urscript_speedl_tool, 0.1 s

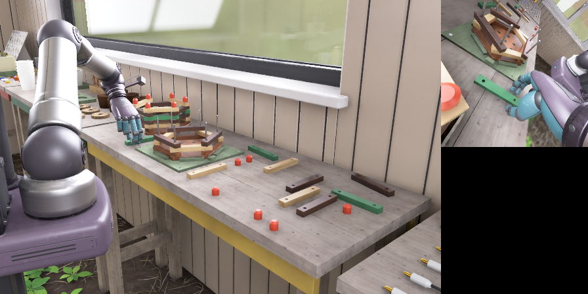R -291 403 1279, 0 100 0, 59 0 -81, 34, tips 15 22 124, 24 71 125, 6 71 125, -10 40 66, -22 39 60. Base. Camera 422, 0 32 95, 100 1 0

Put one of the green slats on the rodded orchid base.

speedl(in_tool([0.000, 0.000, 0.000, 0.00, 0.00, 0.00]), a=5)
rq_move(165)
set_thumb([0.000, 0.000, 0.000])
set_index([0.000, 0.000, 0.000])
set_middle([0.000, 0.000, 0.000])
set_ring([0.000, 0.000, 0.000])
set_little([0.000, 0.000, 0.000])
set_base([0.000, 0.000, 0.00])
